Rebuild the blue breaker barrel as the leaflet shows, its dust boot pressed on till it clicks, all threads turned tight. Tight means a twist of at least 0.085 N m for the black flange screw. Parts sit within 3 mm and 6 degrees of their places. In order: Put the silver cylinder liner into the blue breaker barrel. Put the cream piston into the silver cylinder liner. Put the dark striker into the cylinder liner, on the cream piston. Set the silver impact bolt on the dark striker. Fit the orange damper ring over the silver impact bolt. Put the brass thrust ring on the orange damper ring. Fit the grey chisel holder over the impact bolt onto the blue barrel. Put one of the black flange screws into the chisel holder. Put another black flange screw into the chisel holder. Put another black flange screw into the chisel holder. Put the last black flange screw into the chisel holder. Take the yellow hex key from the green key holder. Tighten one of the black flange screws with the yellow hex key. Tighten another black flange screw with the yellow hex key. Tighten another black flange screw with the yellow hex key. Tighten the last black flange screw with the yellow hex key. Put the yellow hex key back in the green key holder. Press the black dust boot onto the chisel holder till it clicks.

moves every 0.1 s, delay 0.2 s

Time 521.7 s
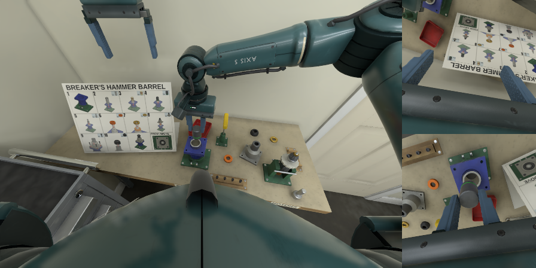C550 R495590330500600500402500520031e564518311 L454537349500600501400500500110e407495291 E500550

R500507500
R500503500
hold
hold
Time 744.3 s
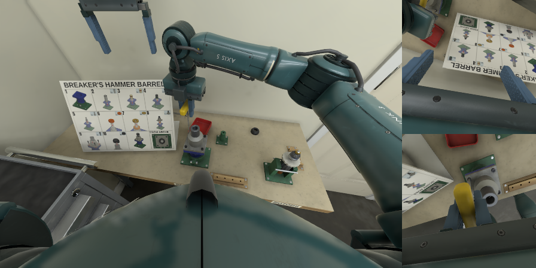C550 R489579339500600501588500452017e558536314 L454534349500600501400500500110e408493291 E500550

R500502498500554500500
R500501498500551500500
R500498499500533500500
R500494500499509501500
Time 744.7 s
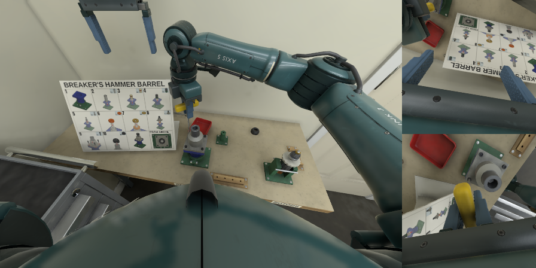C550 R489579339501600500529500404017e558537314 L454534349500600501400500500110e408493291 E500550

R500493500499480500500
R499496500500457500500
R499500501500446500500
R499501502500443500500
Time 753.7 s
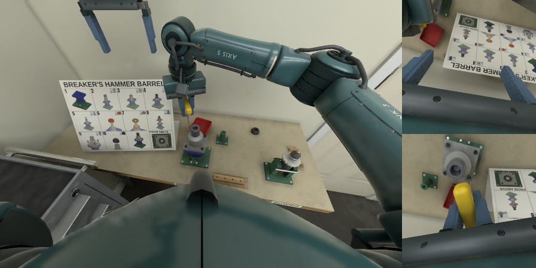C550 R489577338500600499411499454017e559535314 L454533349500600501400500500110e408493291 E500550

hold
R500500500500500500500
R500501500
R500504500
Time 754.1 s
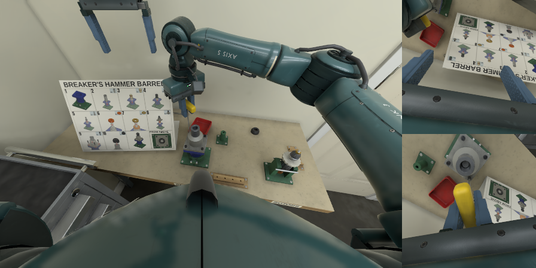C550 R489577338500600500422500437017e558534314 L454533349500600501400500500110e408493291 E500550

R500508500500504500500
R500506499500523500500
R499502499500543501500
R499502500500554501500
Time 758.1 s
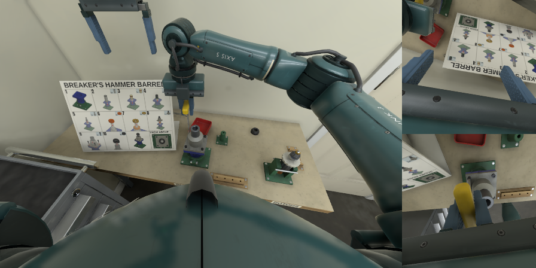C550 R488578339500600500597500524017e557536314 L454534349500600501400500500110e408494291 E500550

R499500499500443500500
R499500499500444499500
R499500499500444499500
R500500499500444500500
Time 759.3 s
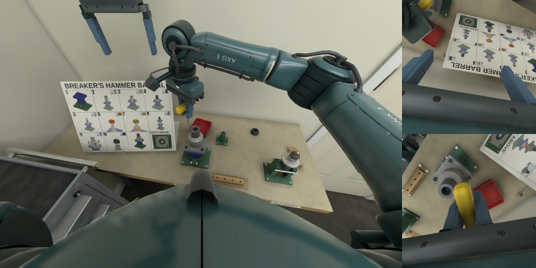C550 R488579338499600500414500552017e558537314 L454535349500600501400500500110e408494291 E500550

R501500500499444500500
R502500500499444499500
R501500500500447499500
R501500500500466500500
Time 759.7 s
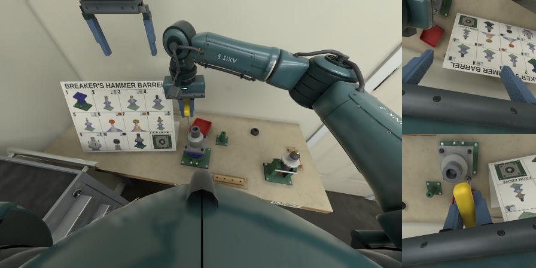C550 R489579338499600499404499474017e558536314 L454535349500600501400500500110e408494291 E500550

R501500501500487500500
R500500501
hold
hold
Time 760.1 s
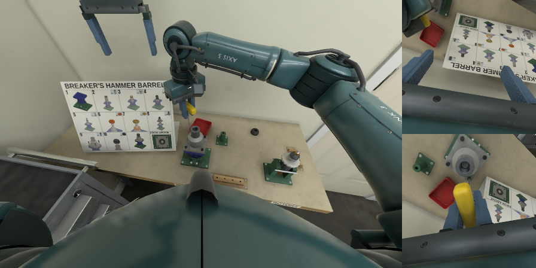C550 R489579338500600499422499438017e558536314 L454535349500600501400500500110e408494291 E500550

R500504499501499500500
R500508499501503500500
R499507500500522500500
R499502500500543501500
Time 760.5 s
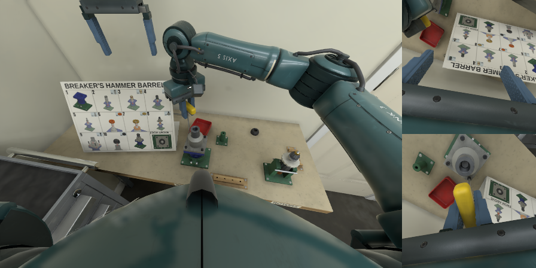C550 R489581338500600500421500439017e559537314 L454535349500600501400500500110e408494291 E500550

R498502500500554501500
R498502500500557501500
R498502500500558501500
R498502500500557501500
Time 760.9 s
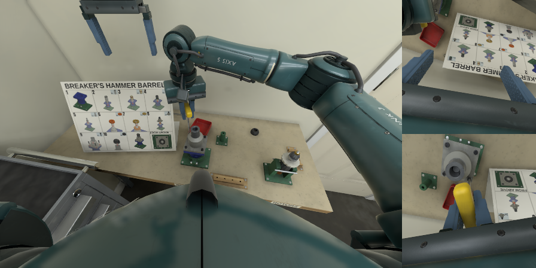C550 R488581338500600500400500503017e558537314 L454535349500600501400500500110e408494291 E500550

R499502501500557501500
R499502501500557501500e499506500
R499502501500557501500
R499502501500558501500
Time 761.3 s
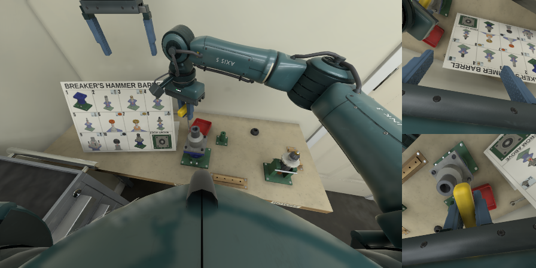C550 R488580338500600500434500575017e558537314 L454534349500600501400500500110e408494291 E500550

R499502501500558501500
R500502501500557500500
R500502501500557500500
R500502501500557501500
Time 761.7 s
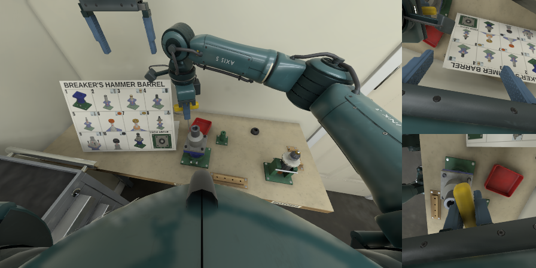C550 R488580339500600501510499600017e557538314 L454534349500600501400500500110e408494291 E500550

R501502501500557501500
R501502501500557501500
R501502501500557500500
R501502500500557500500
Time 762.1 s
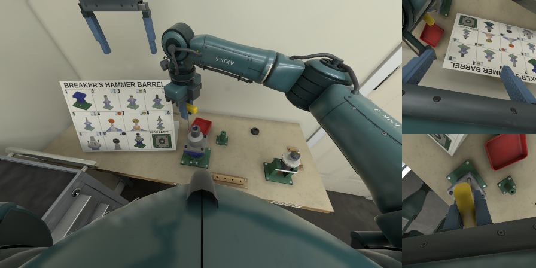C550 R488580339500600501579500561017e557538314 L454534349500600501400500500110e408494291 E500550

R501502500500557500500
R501502500500557501500
R501502500500557501500
R501502499500557501500
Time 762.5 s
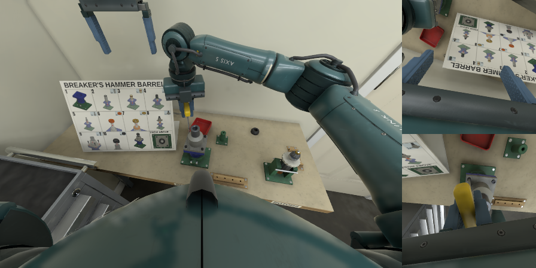C550 R488580339500600501599500485017e557538314 L454534349500600501400500500110e408494291 E500550

R501502499500557501500
R501502499500558501500
R500502499500557501500
R500501499500553501500
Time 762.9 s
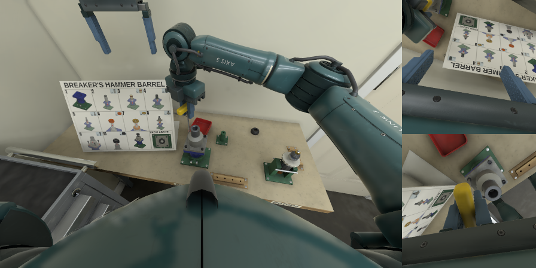C550 R489580339500600501556500417017e558539314 L454534349500600501400500500110e408494291 E500550

R500498499500535500500
R500494499500511500500e501492501
R500493500499480500500e500488500
R500496501499456500500
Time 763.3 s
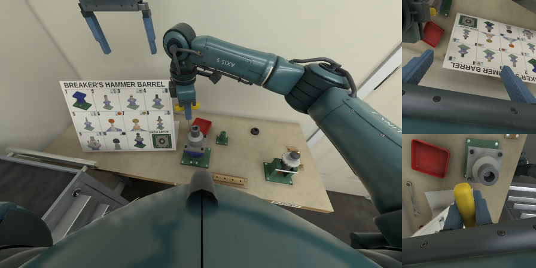C550 R489579339501600500510500401017e558538314 L454534349500600501400500500110e408493291 E500550

R499500502500446500500
R499501502500444500500
R499500501500444499500
R499499500500444499500
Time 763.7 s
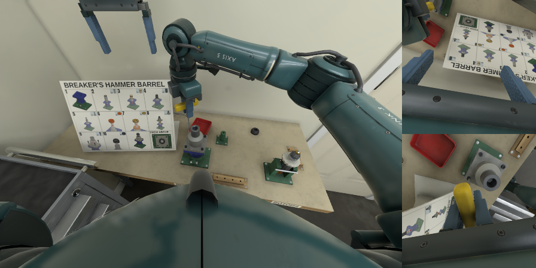C550 R489578339500600500572500431017e558536314 L454534349500600501400500500110e408493291 E500550

R498500500500444500500
R498500500500443500500
R499500500500443500500
R499500500500444499500
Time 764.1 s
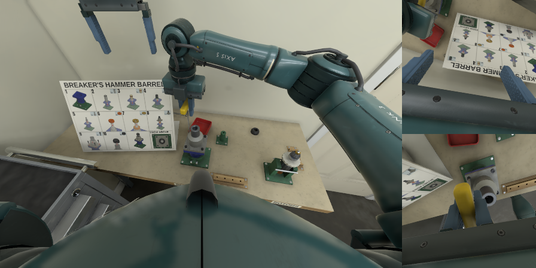C550 R488578339500600500600500494017e557536314 L454534349500600501400500500110e408493291 E500550

R499500499500444499500
R499500499500443499500
R499499499500443500500
R500499499499444500500
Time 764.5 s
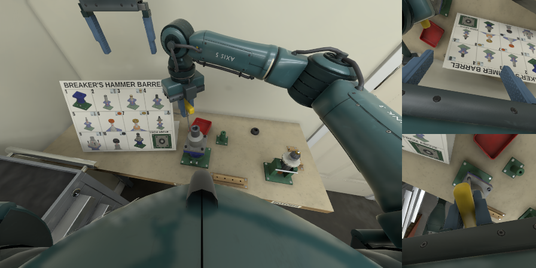C550 R488578339500600501565499576017e557535314 L454534349500600501400500500110e408493291 E500550

R500500499499444499500
R500500499500444499500
R500500498500443500500
R500500499500443500500
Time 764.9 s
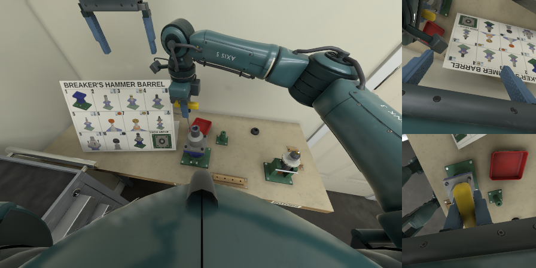C550 R488578339500600500500500600017e557535314 L454534349500600501400500500110e408493291 E500550

R501500499500443499500
R501500499500444499500
R501500499500444499500
R501500500499444499500
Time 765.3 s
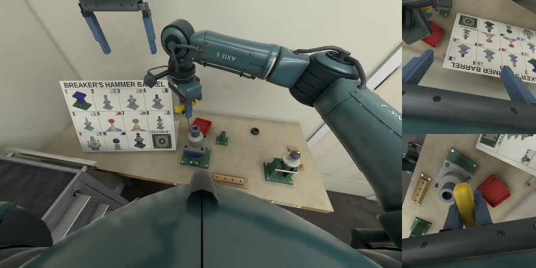C550 R488578338500600500420500560017e558535314 L454534349500600501400500500110e408493291 E500550

R501500500499443499500e499503500
R501500500499443500500
R501500500500443500500
R502499500500448499500
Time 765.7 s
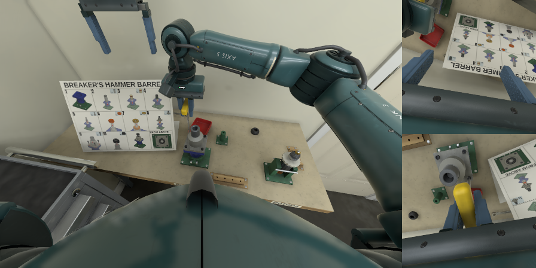C550 R488578338500600499402500483017e558535314 L454533349500600501400500500110e408493291 E500550

R501500500500467499500
R500500500500487500500
R500500500
hold
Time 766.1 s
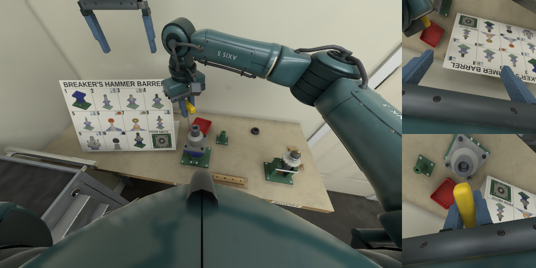C550 R489578338500600500422500438017e558535314 L454533349500600501400500500110e408493291 E500550

R500501500500500500500
R500504500
R501507500500503500500
R500506500500523500500
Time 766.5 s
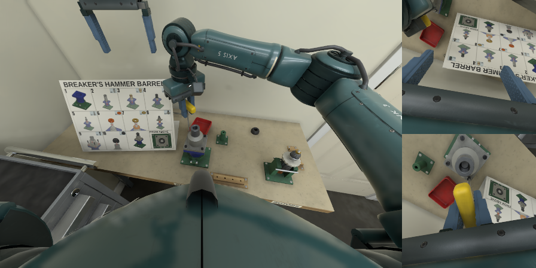C550 R489578338500600500422500437017e559535314 L454533349500600501400500500110e408493291 E500550

R499503500500544500500
R499502500500556500500
R499502500500558501500
R499502500500558501500
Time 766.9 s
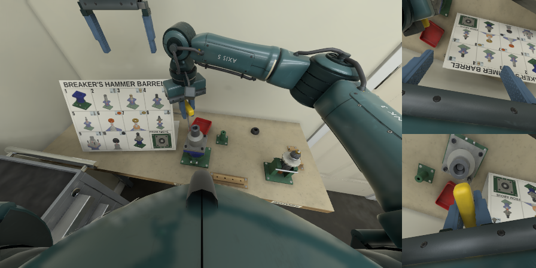C550 R489579338500600500401500484017e558536314 L454533349500600501400500500110e408493291 E500550

R499502500500558500500
R499502501500559500500
R499502501500559500500
R500502501500558500500
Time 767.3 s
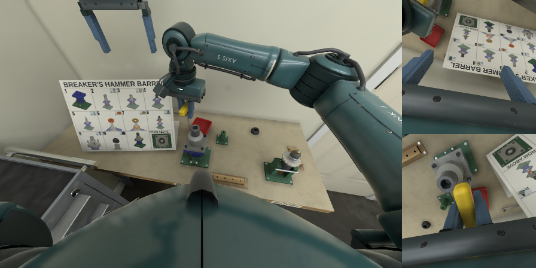C550 R488579338500600500422500562017e558536314 L454533349500600501400500500110e408493291 E500550

R500502501500558500500
R500502501500558500500
R500502501500559500500
R501502501500559500500e500505501
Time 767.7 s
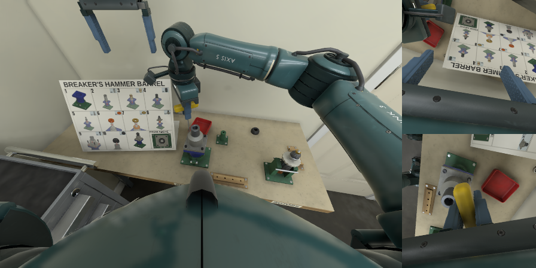C550 R488579339500600500493500600017e558536314 L454533349500600501400500500110e408493291 E500550

R501502501500558500500
R501502501500558500500
R501502501500559500500
R502502501500558500500
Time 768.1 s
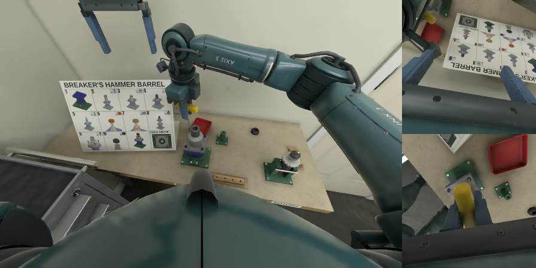C550 R488580339500600501562500579017e557537314 L454534349500600501400500500110e408494291 E500550

R502502500500558500500
R502502500500558500500
R502502500500559500500
R502502499500559500500
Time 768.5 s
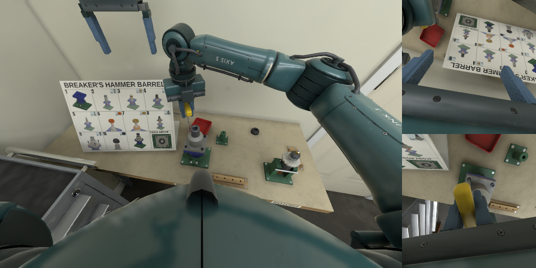C550 R488580340500600501600500497017e558538314 L454534349500600501400500500110e408494291 E500550

R501502499500559500500
R501502499500558500500
R501502499500558500500
R501502498500558501500
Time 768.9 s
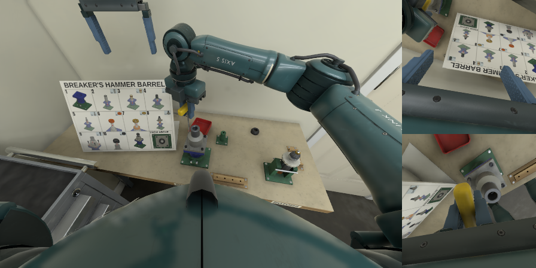C550 R489580339501600500572500431017e558538314 L454534349500600501400500500110e408494291 E500550

R501502498500555501500
R500502499500536500500
hold
hold
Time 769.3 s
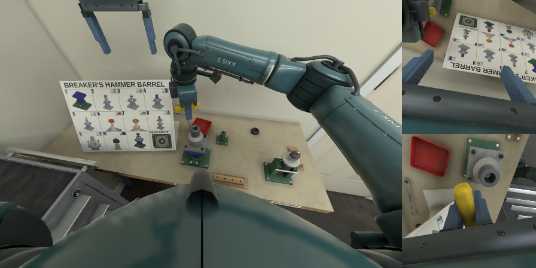C550 R489580339500600500503500400017e558539314 L454534349500600501400500500110e408494291 E500550

R500502500500502500500
hold
hold
R500491500500489500500
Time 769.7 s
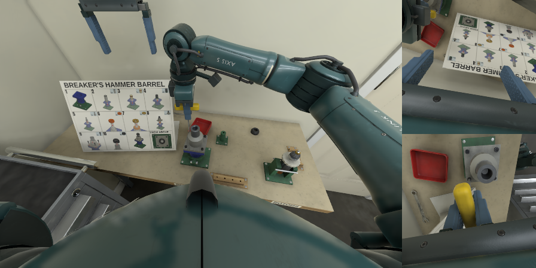C550 R489580339501600500498500400017e558539314 L454534349500600501400500500110e408494291 E500550

R501480500500476500500e500484500
R502472500499461500500e502476499
R503474501499452499500e502477498
R505477503500449499500e502477498
